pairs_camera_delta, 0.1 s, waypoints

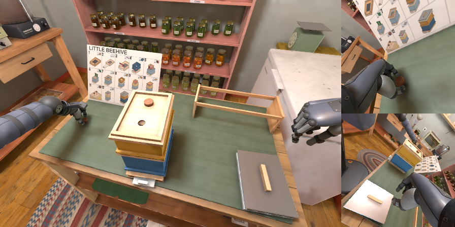R 353 71 413, 0 69 72, -98 -14 14, 9, tips 15 30 125, 15 65 125, 6 43 74, -10 40 66, -21 39 60. L -436 29 784, 0 69 72, 11 72 -69, 15, tips 15 -26 124, 15 -68 125, 6 -43 74, -10 -40 66, -21 -39 59. Base. Camera 1418, 0 -69 -72

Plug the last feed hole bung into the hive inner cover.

R: position x=+1 y=+0 z=+0 rotation rx=+0.2 ry=-0.2 rz=-0.2 grip=+1 thumb thumb_x=+0 thumb_y=+0 thumb_z=-1 index index_x=+1 index_y=-1 index_z=+0 middle middle_x=+0 middle_y=-1 middle_z=-1 ring ring_x=+0 ring_y=+0 ring_z=+0 little little_x=+0 little_y=+0 little_z=+0 | L: position x=+0 y=-1 z=+0 rotation rx=-0.4 ry=+0.2 rz=+0.4 grip=-15 thumb thumb_x=+1 thumb_y=-15 thumb_z=-4 index index_x=+2 index_y=+14 index_z=-4 middle middle_x=+0 middle_y=+0 middle_z=-4 ring ring_x=+0 ring_y=+0 ring_z=-4 little little_x=+1 little_y=+0 little_z=-4 | base forward=+0 left=+0 turn_left=+0.0
